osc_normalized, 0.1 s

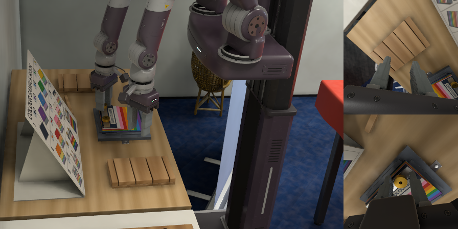R 431 -45 57, 0 0 -100, -61 -79 0, 35. L 369 301 168, -1 0 -100, 63 -78 -1, 40. Base. Camera 628 1668 996, -22 -85 -49, -98 20 9

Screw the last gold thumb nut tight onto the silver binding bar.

[0.000, 0.000, 0.000, 0.000, 0.000, 0.316, 0.25, 0.000, 0.000, 0.000, 0.000, 0.000, 0.000, 0.14, 0.000, 0.000, 0.000]
